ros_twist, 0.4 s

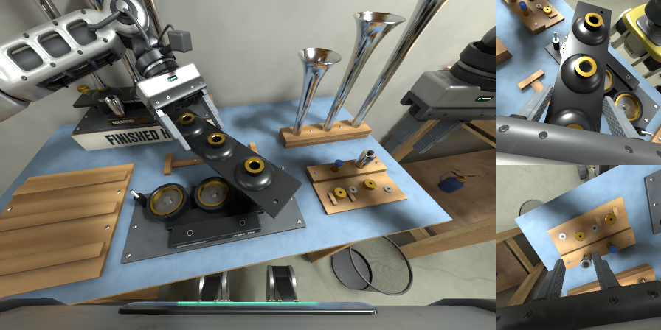R 333 -295 129, 0 0 -100, 0 100 0, 44. L 382 95 115, -42 -48 -77, -75 66 0, 79. Base. Head 0 52. Camera 116 0 345, 62 0 -78, 0 -100 0

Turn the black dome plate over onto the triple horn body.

right_twist: {linear: {x: 0.000, y: 0.000, z: 0.000}, angular: {x: 0.00, y: 0.00, z: 0.00}}
right_gripper: {position: 0.044}
left_twist: {linear: {x: -0.047, y: -0.035, z: -0.004}, angular: {x: 0.01, y: -0.01, z: -1.20}}
left_gripper: {position: 0.069}
cmd_vel: {linear: {x: 0.000, y: 0.000}, angular: {z: 0.000}}
head: {pan: 0.00, tilt: 0.00}
